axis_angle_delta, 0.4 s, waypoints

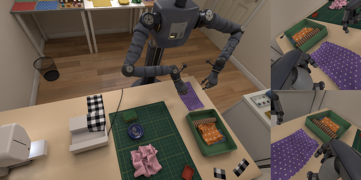R 412 10 847, -9 27 -96, 95 32 0, 25, tips 15 19 124, 15 75 125, 7 43 74, -10 40 66, -21 39 60. L 409 213 849, -10 -25 -96, -92 40 -1, 25, tips 15 -19 124, 15 -74 126, 6 -44 74, -10 -40 66, -21 -39 60. Base. Camera 874 -573 1677, -54 23 -81, 28 96 8

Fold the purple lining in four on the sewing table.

right position: 0.1 0.0 -0.2; rotation: 0.40 0.14 -0.91 3.3; thumb: 0.0 0.0 0.0; index: -0.1 0.0 0.0; middle: 0.0 0.0 0.0; ring: 0.0 0.0 0.0; little: 0.0 0.0 0.0
left position: 0.3 -0.9 -0.2; rotation: -0.45 0.13 0.89 3.5; gripper: 1.2; thumb: 0.0 -0.7 -0.1; index: 0.0 0.7 -0.1; middle: 0.0 0.0 -0.1; ring: 0.0 0.0 0.0; little: -0.1 0.0 0.0
base: 0.0 0.0 0.0
